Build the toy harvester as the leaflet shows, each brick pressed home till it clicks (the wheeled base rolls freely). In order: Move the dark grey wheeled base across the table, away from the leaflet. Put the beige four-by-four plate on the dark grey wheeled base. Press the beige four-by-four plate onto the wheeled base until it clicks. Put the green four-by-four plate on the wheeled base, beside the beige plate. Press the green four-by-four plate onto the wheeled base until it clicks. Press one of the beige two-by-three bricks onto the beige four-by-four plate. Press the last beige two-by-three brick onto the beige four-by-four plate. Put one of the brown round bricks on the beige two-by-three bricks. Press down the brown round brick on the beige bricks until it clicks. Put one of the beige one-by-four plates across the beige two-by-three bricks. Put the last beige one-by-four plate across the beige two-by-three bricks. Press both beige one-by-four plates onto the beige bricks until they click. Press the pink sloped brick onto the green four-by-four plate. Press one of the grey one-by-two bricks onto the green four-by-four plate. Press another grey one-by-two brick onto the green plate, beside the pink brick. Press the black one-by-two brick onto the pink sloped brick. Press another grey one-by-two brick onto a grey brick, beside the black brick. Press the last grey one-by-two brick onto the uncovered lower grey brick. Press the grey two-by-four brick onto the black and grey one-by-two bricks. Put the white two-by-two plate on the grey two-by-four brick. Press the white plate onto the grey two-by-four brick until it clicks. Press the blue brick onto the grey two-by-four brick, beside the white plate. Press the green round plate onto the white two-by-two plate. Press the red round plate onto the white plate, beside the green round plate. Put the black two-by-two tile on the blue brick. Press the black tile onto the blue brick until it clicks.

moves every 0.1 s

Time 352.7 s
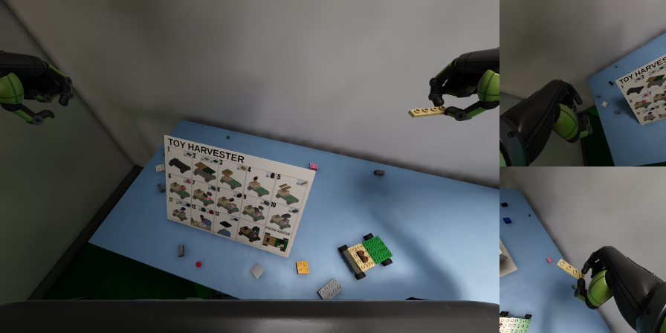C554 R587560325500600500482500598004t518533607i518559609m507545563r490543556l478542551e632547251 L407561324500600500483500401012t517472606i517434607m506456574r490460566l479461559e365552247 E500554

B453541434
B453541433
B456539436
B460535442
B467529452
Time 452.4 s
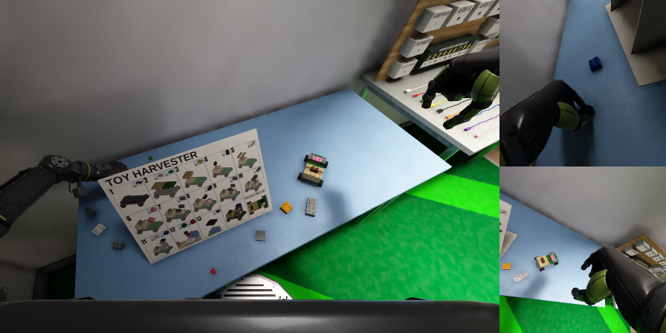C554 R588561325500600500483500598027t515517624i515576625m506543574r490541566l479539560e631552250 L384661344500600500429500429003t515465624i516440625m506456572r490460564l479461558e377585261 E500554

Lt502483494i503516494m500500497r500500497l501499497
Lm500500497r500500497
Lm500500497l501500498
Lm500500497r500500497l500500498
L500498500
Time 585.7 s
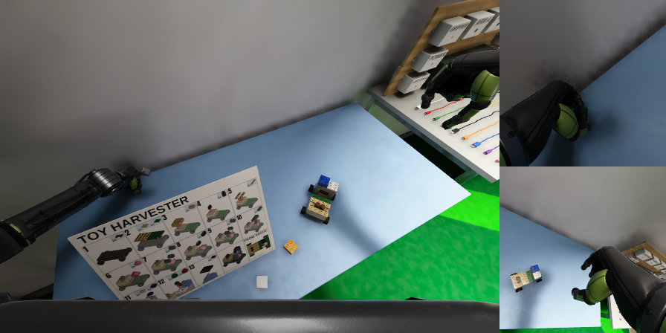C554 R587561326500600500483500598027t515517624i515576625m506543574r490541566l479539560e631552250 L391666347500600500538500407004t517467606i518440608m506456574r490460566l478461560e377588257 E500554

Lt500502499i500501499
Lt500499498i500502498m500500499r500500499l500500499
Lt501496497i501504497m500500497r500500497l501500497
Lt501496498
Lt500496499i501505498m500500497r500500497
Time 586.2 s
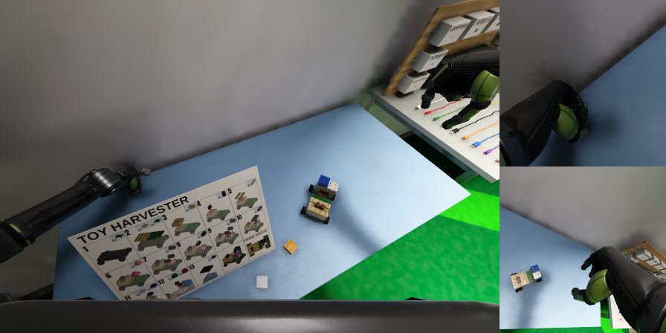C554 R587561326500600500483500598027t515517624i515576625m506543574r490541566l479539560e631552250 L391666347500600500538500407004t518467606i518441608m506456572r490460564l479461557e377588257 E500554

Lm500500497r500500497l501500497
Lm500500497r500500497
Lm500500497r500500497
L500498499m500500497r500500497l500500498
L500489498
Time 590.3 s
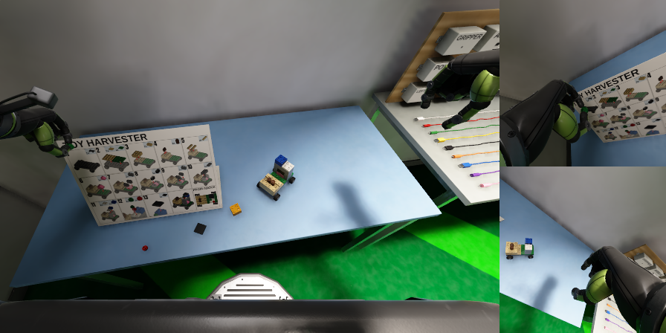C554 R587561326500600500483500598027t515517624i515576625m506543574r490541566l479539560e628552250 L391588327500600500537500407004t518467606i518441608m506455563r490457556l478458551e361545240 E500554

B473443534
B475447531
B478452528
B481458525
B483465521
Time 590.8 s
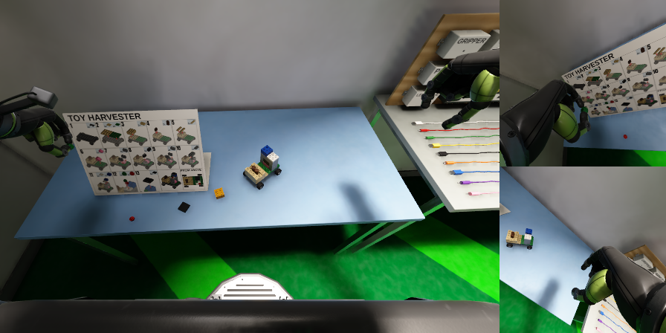C554 R587561326500600500483500598027t515517624i515576625m506543574r490541566l479539560e628552251 L391588327500600500537500407004t518467606i518441608m506455563r490457556l478458551e361545238 E500554

B486472516
B490479512
B494488508
B498496503
hold
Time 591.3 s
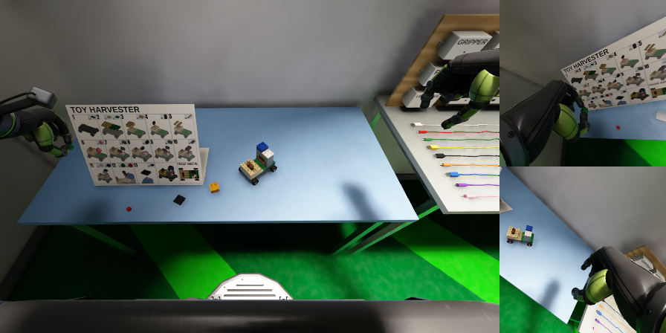C554 R587561326500600500483500598027t515517624i515576625m506543574r490541566l479539560e630552251 L390588327500600500537500407004t518467606i518441608m506455563r490457556l478458551e363544236 E500554

hold
hold
hold
hold
hold
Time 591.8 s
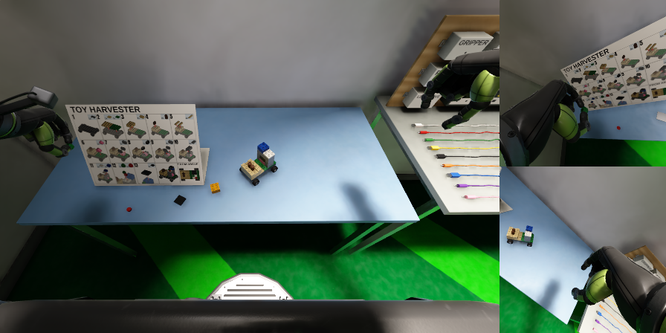C554 R587561326500600500483500598027t515517624i515576625m506543574r490541566l479539560e631552250 L391588327500600500537500407004t518467606i518441608m506455563r490457556l478458551e364545236 E500554

hold
hold
L510503503500502500500
L522507506500504500500
L535512510500508500500
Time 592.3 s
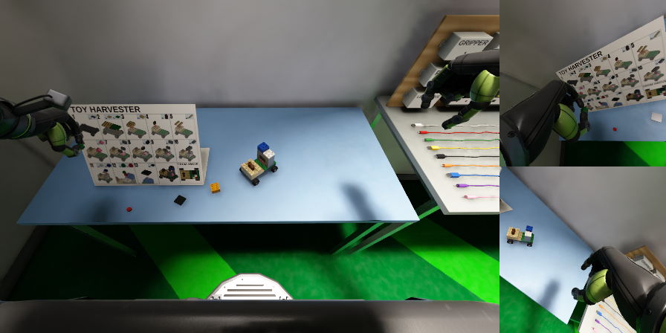C554 R587561326500600500483500598027t515517624i515576625m506543574r490541566l479539560e631552250 L396590328500600500535500406004t518467606i518441608m506455563r490457556l478458551e364549240 E500554

L544515513500511500500
L550517515500513500500
L550518515500515500500
L550518515500517500500
L550517514501517500500
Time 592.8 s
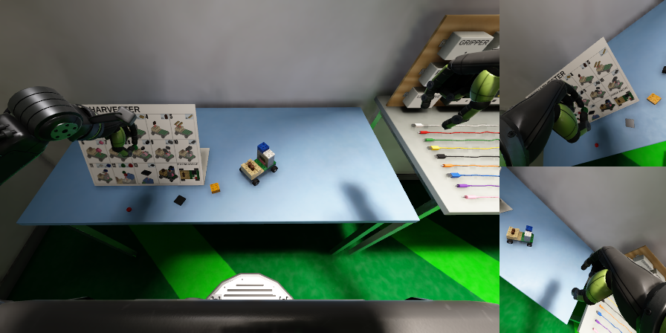C554 R587561326500600500483500598027t515517624i515576625m506543574r490541566l479539560e631552250 L423600337500600499506499400004t518467606i518441608m506455563r490457556l478458551e371571259 E500554

L550517514501518500500
L550517514500519500500e523522531
L550517514500520499500
L549517514501521499500
L549518514501521499500
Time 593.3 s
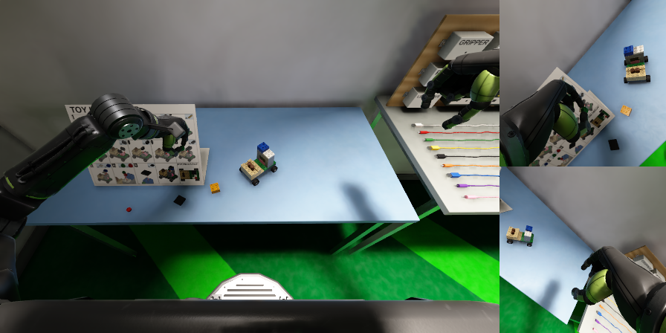C554 R587561325500600500483500598027t515517624i515576625m506543574r490541566l479539560e631552250 L450610346500600499470499405004t518467606i518441608m506455563r490457556l478458551e384583276 E500554

L549518514501520499500
L549517514501520499500
L549517515501520500500
L548517515500519500500
L548517515500518499500t499497498
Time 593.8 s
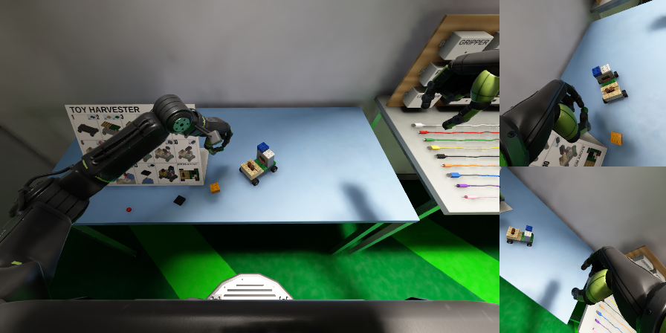C554 R587561325500600500483500598027t515517624i515576625m506543574r490541566l479539560e631552250 L477620354499600499437499422004t518467606i518441608m506455563r490457556l478458551e401590290 E500554

L548517514501517499500
L548517514501516499500
L548518515501515499500
L547518515501514499500
L543518513501511499500
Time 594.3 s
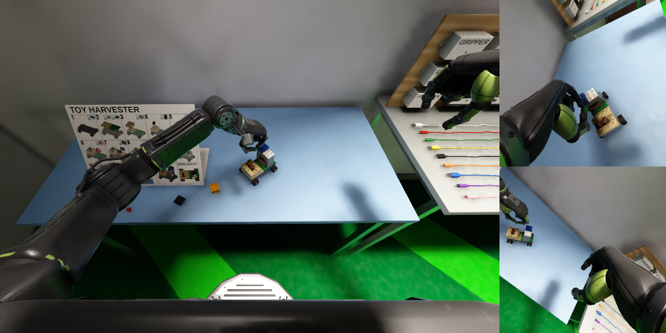C554 R587561325500600500483500598027t515517624i515576625m506543574r490541566l479539560e630552249 L504630362500600499417500444004t517467606i518441608m506455563r490457556l478458551e424591300 E500554

L536517511501508499500
L524516508500504500500
L512513504
L503507501
L499502499501500499500
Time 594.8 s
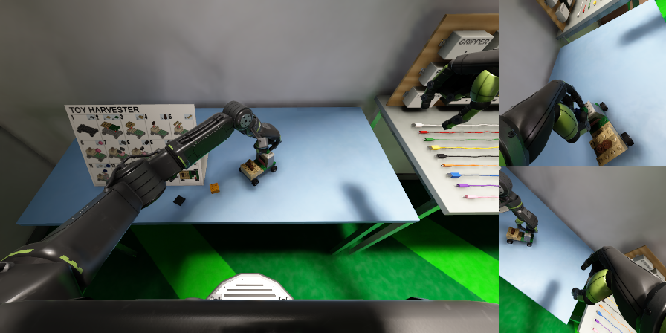C554 R587561325500600500483500598027t515517624i515576625m506543574r490541566l479539560e630552249 L514637365500600499414499448004t517467606i518441608m506455563r490457556l478458551e438591302 E500554

hold
hold
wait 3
L499499499
hold
hold
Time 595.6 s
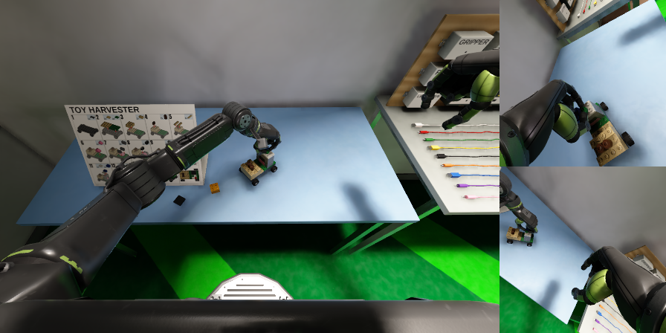C554 R587561325500600500483500598027t515517624i515576625m506543574r490541566l479539560e630552249 L513637366500600500414500448004t517467606i518441608m506455563r490457556l478458551e437592302 E500554

L498501501
L497503502501500501500
L497502501
hold
hold
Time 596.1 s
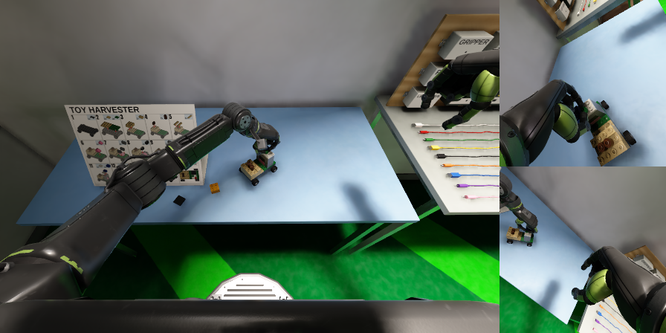C554 R587561325500600500483500598027t515517624i515576625m506543574r490541566l479539560e630552249 L513638366499600500414499448004t517467606i518441608m506455563r490457556l478458551e438592302 E500554

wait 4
L499499500
L497500501501500499500
L497500501
hold
L499500499
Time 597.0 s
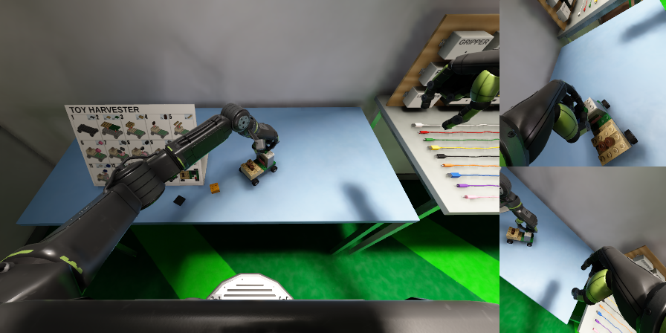C554 R587561325500600500483500598027t515517624i515576625m506543574r490541566l479539560e630552249 L512639367500600501414501448004t517467606i518441608m506455563r490457556l478458551e437592302 E500554

L500501499
L500501499
L499501499
hold
L498501499
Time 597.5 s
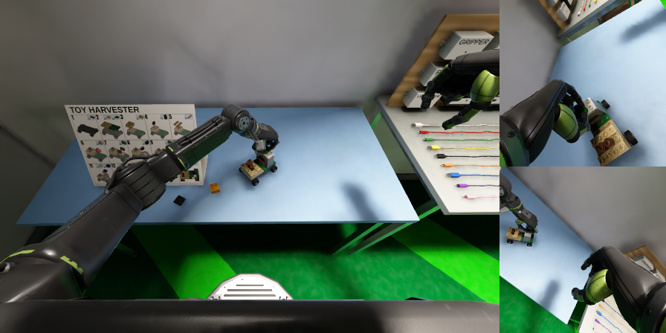C554 R587561325500600500483500598027t515517624i515576625m506543574r490541566l479539560e630552250 L512639367500600501414501448004t517467606i518441608m506455563r490457556l478458551e437592302 E500554

hold
hold
L499500499
hold
hold
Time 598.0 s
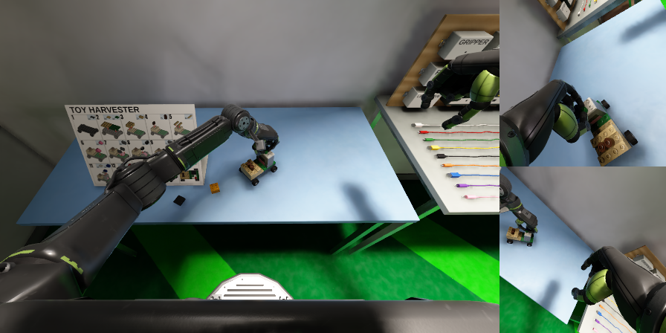C554 R587561325500600500483500598027t515517624i515576625m506543574r490541566l479539560e630552250 L512640367500600501414501448004t517467606i518441608m506455563r490457556l478458551e438592302 E500554

hold
hold
L498499499
L498498499
L499498498502500500500
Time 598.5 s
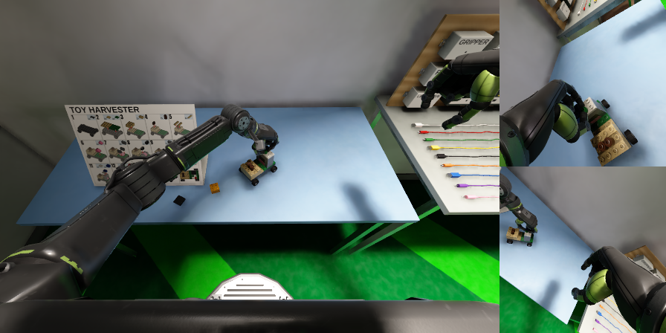C554 R587561325500600500483500598027t515517624i515576625m506543574r490541566l479539560e630552250 L512639367500600501414501448004t517467606i518441608m506455563r490457556l478458551e437592302 E500554

L499498498504500499500
L499498498
hold
L499498500
hold
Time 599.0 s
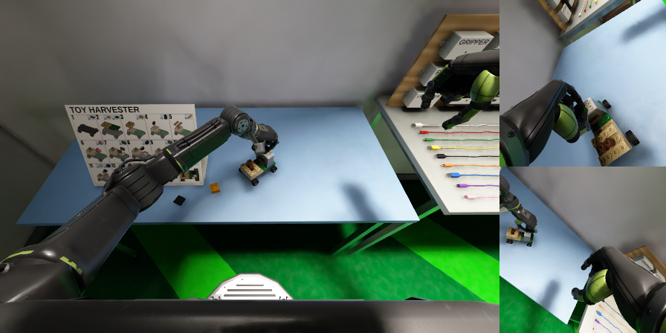C554 R587561325500600500483500598027t515517624i515576625m506543574r490541566l479539560e630552250 L512639367501600504414503448004t517467606i518441608m506455563r490457556l478458551e436593301 E500554

hold
hold
hold
hold
L498499498
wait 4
L499499498499500500500
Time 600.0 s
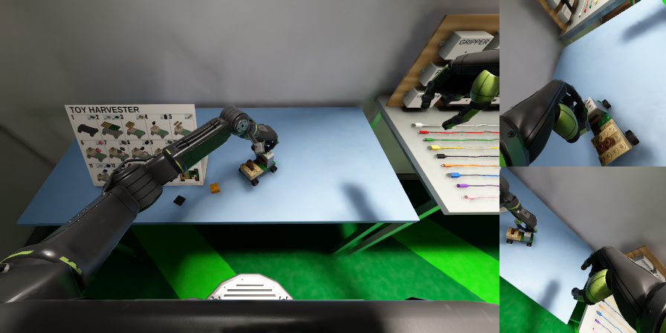C554 R587561325500600500483500598027t515517624i515576625m506543574r490541566l479539560e630552249 L512639367501600504414503448004t517467606i518441608m506455563r490457556l478458551e436593301 E500554

L499499498498500500500
hold
hold
L499499499
L499500500
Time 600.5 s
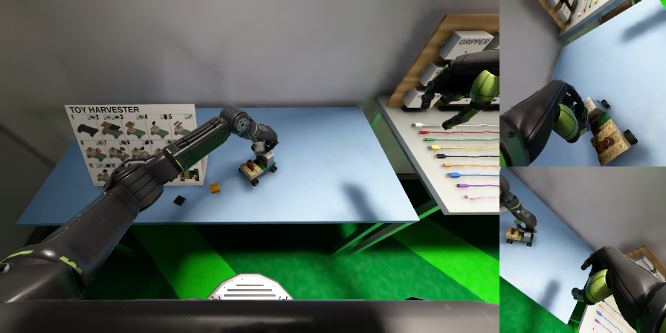C554 R587561325500600500483500598027t515517624i515576625m506543574r490541566l479539560e630552249 L512639367500600503414502448004t517467606i518441608m506455563r490457556l478458551e436593301 E500554

hold
L498500499
hold
Lt501497499i501506497
L499501499
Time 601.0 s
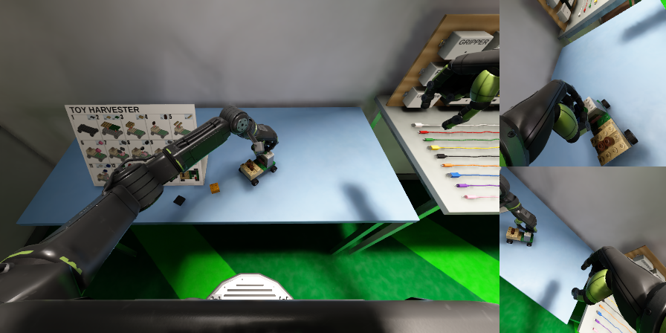C554 R587561325500600500483500598027t515517624i515576625m506543574r490541566l479539560e630552250 L512639367501600503414502448004t517467606i518441608m506455563r490457556l478458551e436593301 E500554

hold
hold
hold
hold
L499499499
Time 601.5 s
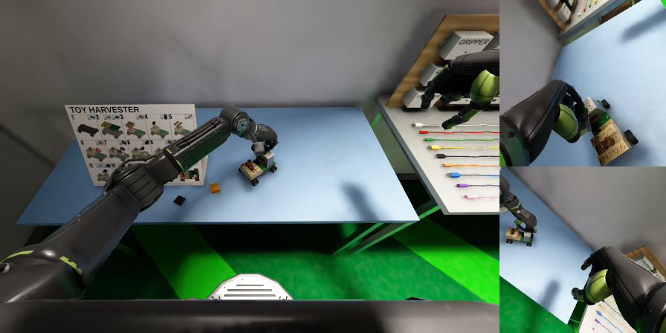C554 R587561325500600500483500598027t515517624i515576625m506543574r490541566l479539560e630552250 L512640367501600503414502448004t518468608i519443607m506455563r490457556l478458551e436593301 E500554

L499497499
Lt500495497
hold
L500497500498500502500
L501497501496500504500
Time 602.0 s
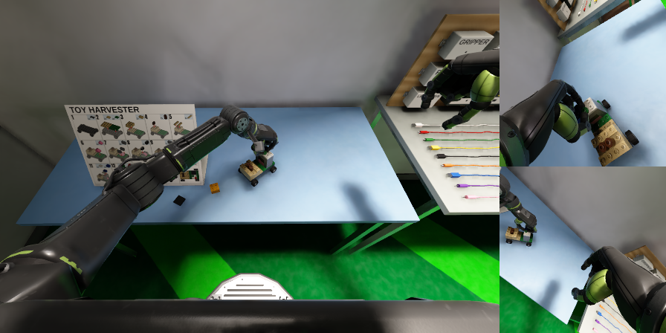C554 R587561325500600500483500598027t515517624i515576625m506543574r490541566l479539560e630552249 L511639367499600501414500448004t518468608i519443608m506455563r490457556l478458551e437592302 E500554

L501498500497500503500
hold
hold
hold
hold
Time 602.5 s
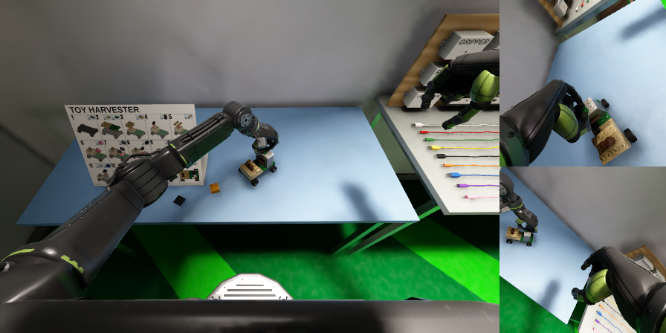C554 R587561325500600500483500598027t515517624i515576625m506543574r490541566l479539560e630552249 L512639367497600499414496448004t518468607i519443608m506455563r490457556l478458551e439591303 E500554

hold
hold
Lt500495496i501504498
L499500499
hold
L499501499
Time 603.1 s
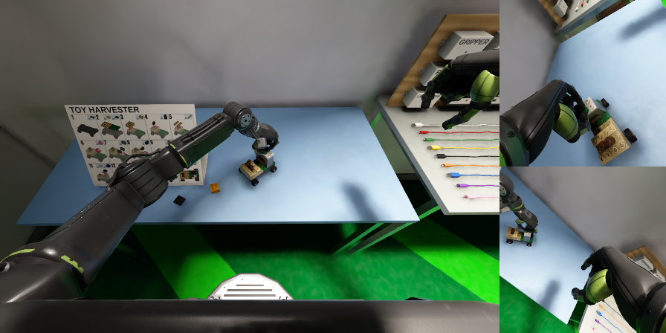C554 R587561325500600500483500598027t515517624i515576625m506543574r490541566l479539560e630552249 L512639367497600499414496448004t518467606i519442608m506455563r490457556l478458551e439591303 E500554

hold
hold
L499500499
hold
hold
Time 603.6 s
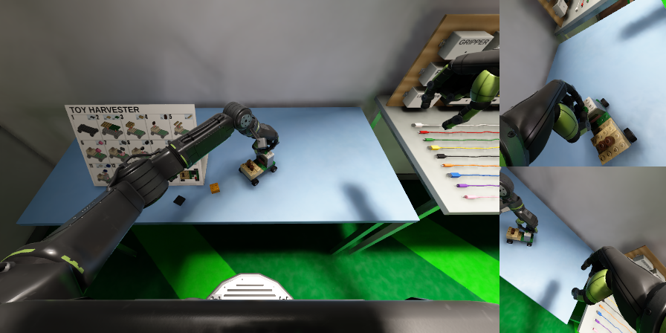C554 R587561325500600500483500598027t515517624i515576625m506543574r490541566l479539560e630552250 L512640367497600499414496448004t518466606i519441608m506455563r490457556l478458551e439591303 E500554

hold
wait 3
Lt500497498
L498500499
hold
hold
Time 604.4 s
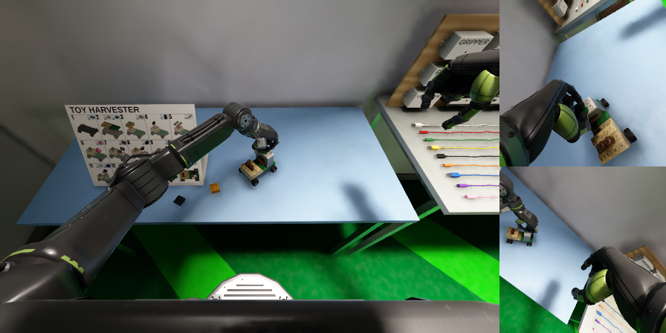C554 R587561325500600500483500598027t515517624i515576625m506543574r490541566l479539560e630552250 L512640367497600499414496448004t518467606i519441608m506455563r490457556l478458551e439591303 E500554

hold
hold
hold
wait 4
L499499499
L499498499
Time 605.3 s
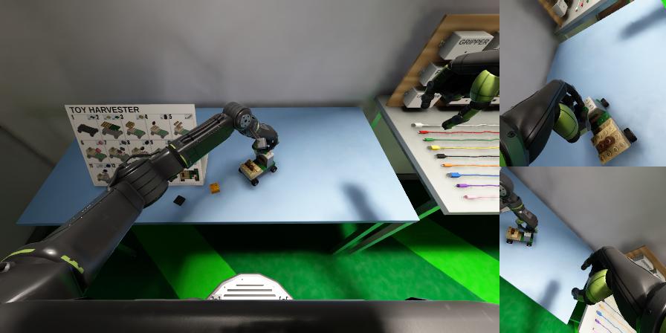C554 R587561325500600500483500598027t515517624i515576625m506543574r490541566l479539560e630552250 L512640367497600499414496448004t518467606i519441608m506455563r490457556l478458551e439591303 E500554

L500496499
L500495499
L502495499
L505497498
L507498498
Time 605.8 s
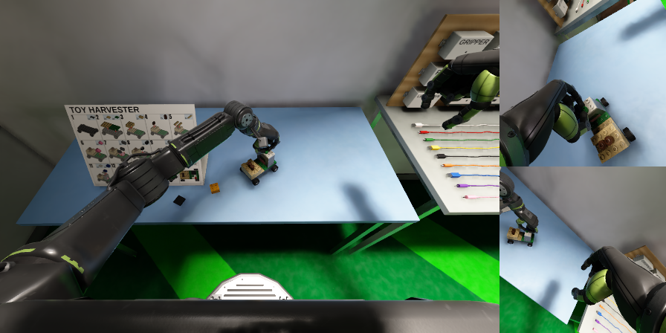C554 R587561325500600500483500598027t515517624i515576625m506543574r490541566l479539560e630552249 L513639367497600499414496448004t518467606i519441608m506455563r490457556l478458551e440591303 E500554

L506499498
hold
hold
hold
hold
L499500499
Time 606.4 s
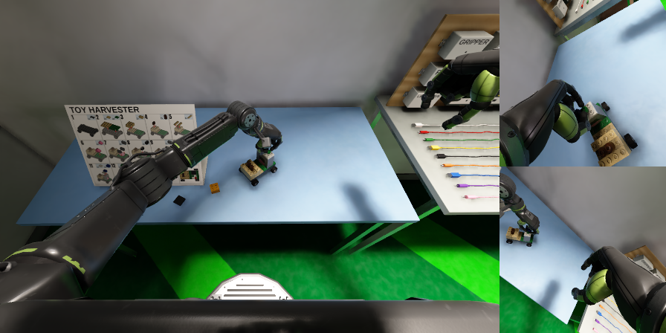C554 R587561325500600500483500598027t515517624i515576625m506543574r490541566l479539560e630552249 L515639367497600499414496448004t518467606i519441608m506455563r490457556l478458551e441591303 E500554

L499501499
L500501499
L499501499
hold
hold
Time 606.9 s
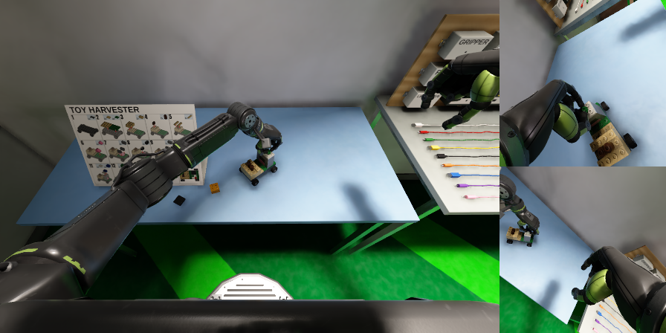C554 R587561325500600500483500598027t515517624i515576625m506543574r490541566l479539560e630552250 L515640367497600499414496448003t518467606i519441608m506455563r490457556l478458551e441591303 E500554

hold
L499500499
hold
hold
hold
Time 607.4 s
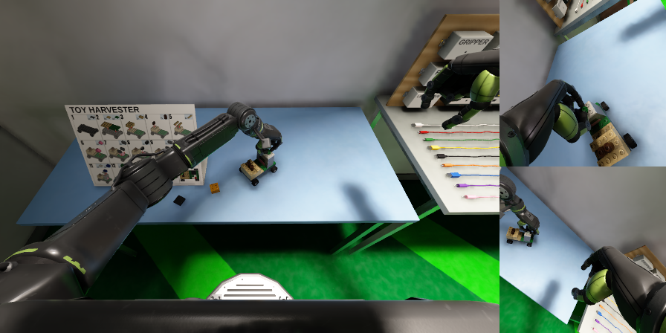C554 R587561325500600500483500598027t515517624i515576625m506543574r490541566l479539560e630552250 L515640367497600499414496448004t518467606i519441608m506455563r490457556l478458551e441591303 E500554

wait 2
L499499499
L499497499
L499496499
L499495499
L497496497
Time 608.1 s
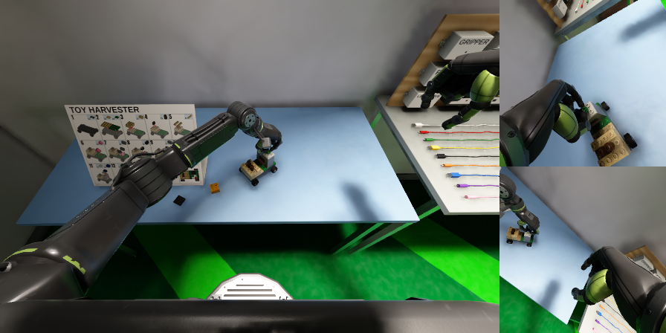C554 R587561325500600500483500598027t515517624i515576625m506543574r490541566l479539560e630552249 L515639367496600499414496448003t518467606i519441608m506455563r490457556l478458551e441591303 E500554

L496497495
L496499495t499498499i501506497
L497499496
hold
hold
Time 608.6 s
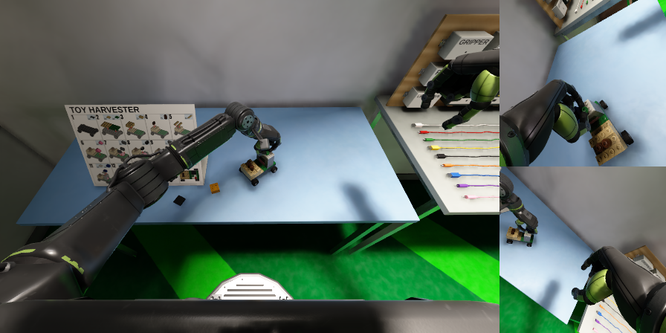C554 R587561325500600500483500598027t515517624i515576625m506543574r490541566l479539560e630552250 L513639365497600499414496448004t517467607i519442608m506455563r490457556l478458551e439591302 E500554

L499499499
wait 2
L499499499
L499500499
L499501499
hold
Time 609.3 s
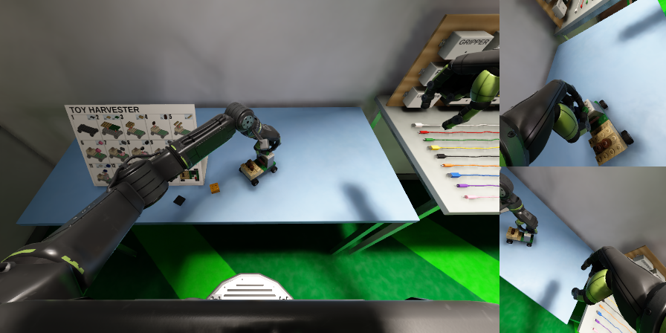C554 R587561325500600500483500598027t515517624i515576625m506543574r490541566l479539560e630552250 L513639365497600499414496448004t517467607i519442608m506455563r490457556l478458551e439592302 E500554

L499500499
L499500499
L499500499
L499500499
L499500500t500497497
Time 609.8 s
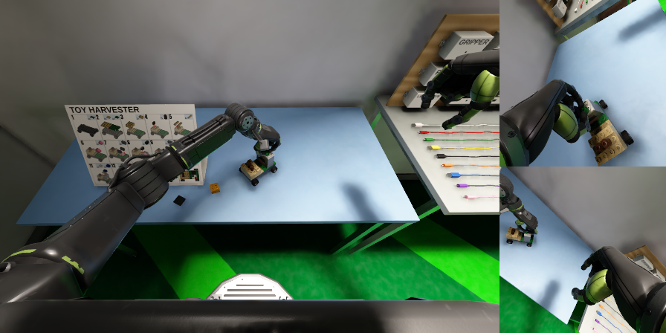C554 R587561325500600500483500598027t515517624i515576625m506543574r490541566l479539560e630552250 L513639366497600499414496448004t517467607i519442608m506455563r490457556l478458551e439592302 E500554

hold
L498500500
hold
L498501499
hold
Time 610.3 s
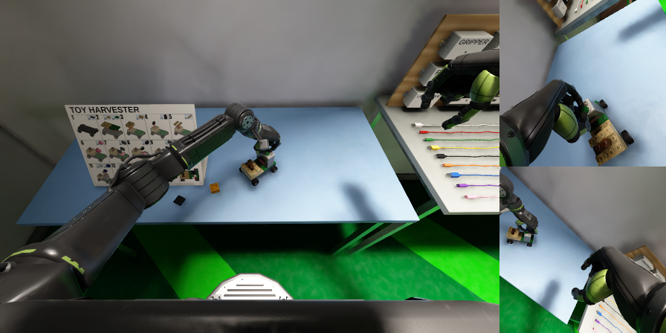C554 R587561325500600500483500598027t515517624i515576625m506543574r490541566l479539560e630552250 L513639366497600499414497448004t517467607i519442608m506455563r490457556l478458551e439592302 E500554

L498500499
hold
hold
hold
L499499499
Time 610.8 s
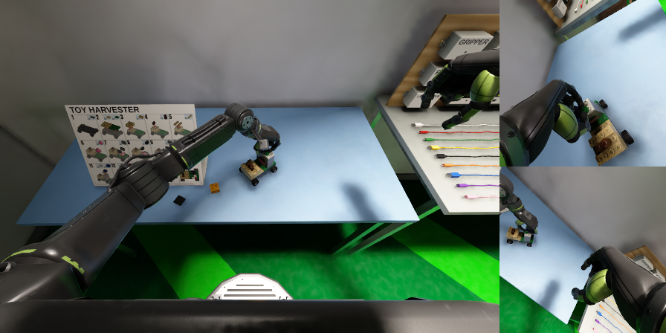C554 R587561325500600500483500598027t515517624i515576625m506543574r490541566l479539560e630552250 L513639366497600499414496448004t517467607i519442608m506455563r490457556l478458551e439592302 E500554

L499498499
L499497499500499500500
L498496500500498500500
L497497501500497500500
L496498502500496500500
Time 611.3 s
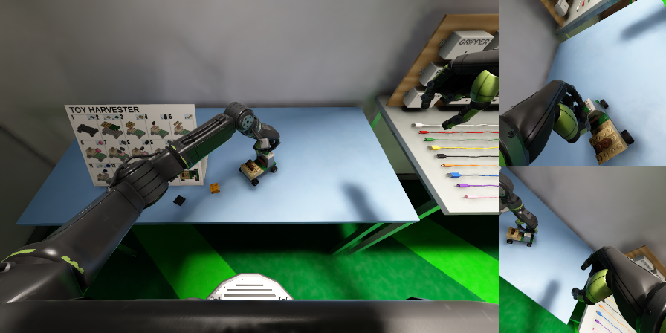C554 R587561325500600500483500598027t515517624i515576625m506543574r490541566l479539560e630552249 L513639366496600498416496446003t517467606i519442608m506455563r490457556l478458551e439591302 E500554

L497499502500496500500
L498499502500497500500
hold
hold
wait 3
L498499499
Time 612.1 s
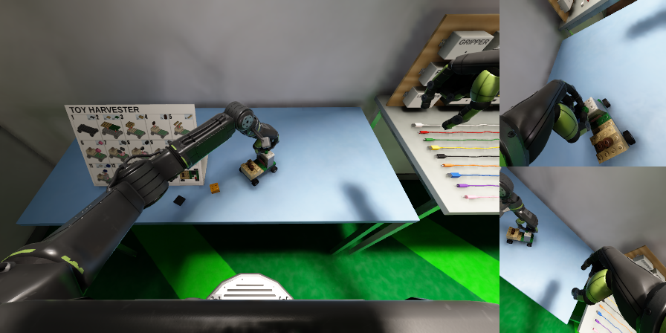C554 R587561325500600500483500598027t515517624i515576625m506543574r490541566l479539560e630552249 L512639367496600498418496443003t517467606i519442608m506455563r490457556l478458551e439591303 E500554

hold
hold
Lt501497498i500505497
hold
hold
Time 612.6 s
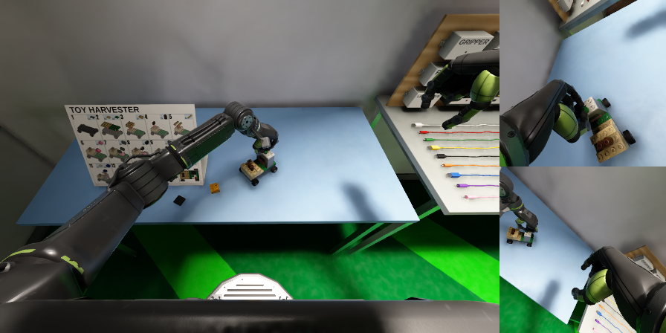C554 R587561325500600500483500598027t515517624i515576625m506543574r490541566l479539560e630552249 L512639367496600498418496443004t518467606i518442608m506455563r490457556l478458551e439591302 E500554

L499499498
hold
hold
L500499499
hold
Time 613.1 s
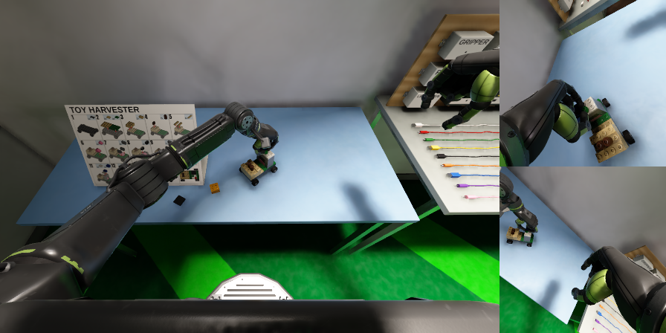C554 R587561325500600500483500598027t515517624i515576625m506543574r490541566l479539560e630552249 L512639367496600498418496443004t518467606i518442608m506455563r490457556l478458551e439592302 E500554

hold
hold
Lt499499499i500503498m500500501r500500501l500501501
Lm500501503r500501502l500501502
Lr500501503l501501503
Lm500501503r500501503
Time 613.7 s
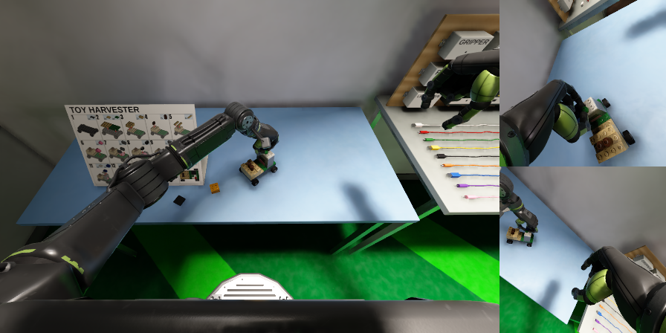C554 R587561325500600500483500598027t515517624i515576625m506543574r490541566l479539560e630552249 L512639367496600498418496443003t517467606i518442608m506456566r490458558l478459553e439592302 E500554

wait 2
L499499499
hold
L499500499
hold
L499500499
L499500499
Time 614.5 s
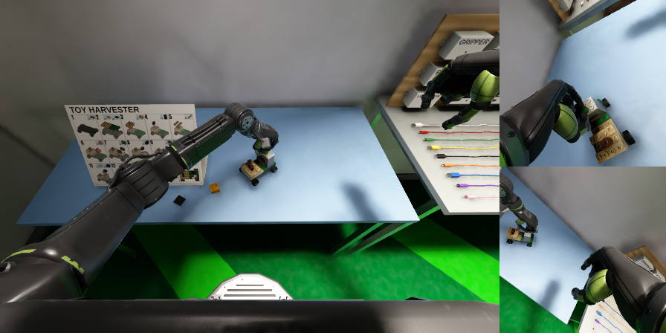C554 R587561325500600500483500598027t515517624i515576625m506543574r490541566l479539560e630552249 L512639367496600498418496443003t517467606i518442608m506457567r490458560l479459554e439592302 E500554

L499500499
L499501499
hold
hold
hold
Lt500498499i501504499
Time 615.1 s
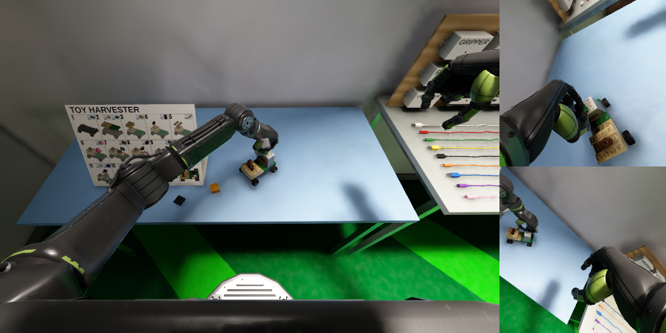C554 R587561325500600500483500598027t515517624i515576625m506543574r490541566l479539560e630552250 L512640367496600498418496443003t517467606i518442608m506457567r490458560l479459554e439592302 E500554

Lm500499499r500500499
Lt500497498i501505498m500499498r500499498l500500499
L499500499l500499498
Lm500499498r499499498
Lt500496498m500500498r499499498
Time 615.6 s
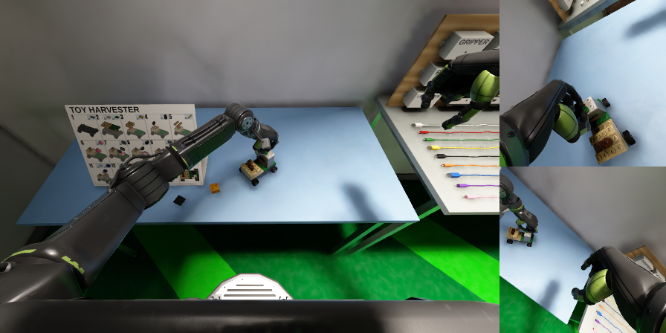C554 R587561325500600500483500598027t515517624i515576625m506543574r490541566l479539560e630552250 L512640367496600498418496443003t518467606i518442608m506455565r490457558l479459552e439592302 E500554

Ll500500499
Lm500500499
hold
Lt500495497i501506497
L499501499i501507497
